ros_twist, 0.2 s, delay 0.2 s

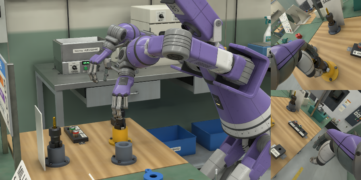R 473 -278 182, 0 0 -100, 97 25 0, 31, tips 15 24 124, 24 70 125, 7 70 125, -10 40 66. L 503 44 122, 0 -1 -100, -56 -83 0, 45, tips 15 -16 124, 24 -76 125, 6 -77 125, -10 -41 66. Base. Camera 1065 1591 636, -36 -90 -25, -93 38 -1

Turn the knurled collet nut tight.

right_twist: {linear: {x: 0.000, y: 0.000, z: 0.000}, angular: {x: 0.00, y: 0.00, z: 0.00}}
right_gripper: {position: 0.031}
right_thumb: {thumb_x: 0.000, thumb_y: 0.000, thumb_z: 0.000}
right_index: {index_x: 0.000, index_y: 0.000, index_z: 0.000}
right_middle: {middle_x: 0.000, middle_y: 0.000, middle_z: 0.000}
right_ring: {ring_x: 0.000, ring_y: 0.000, ring_z: 0.000}
left_twist: {linear: {x: -0.001, y: -0.002, z: 0.000}, angular: {x: -0.02, y: -0.01, z: 1.27}}
left_gripper: {position: 0.035}
left_thumb: {thumb_x: 0.000, thumb_y: -0.012, thumb_z: 0.000}
left_index: {index_x: 0.000, index_y: 0.018, index_z: 0.000}
left_middle: {middle_x: 0.000, middle_y: 0.013, middle_z: 0.000}
left_ring: {ring_x: 0.000, ring_y: 0.000, ring_z: 0.000}
cmd_vel: {linear: {x: 0.000, y: 0.000}, angular: {z: 0.00}}
